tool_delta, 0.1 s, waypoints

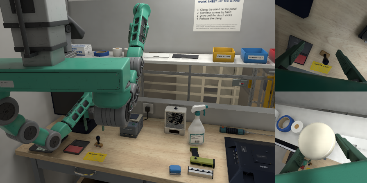R -12 199 1487, -14 77 62, 97 0 23, 88. L -305 738 1305, 0 100 0, 99 0 -10, 104. Base. Camera 831, -1 35 94, 100 3 0

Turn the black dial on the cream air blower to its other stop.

R462501464500500500500 L500500500 B500500500
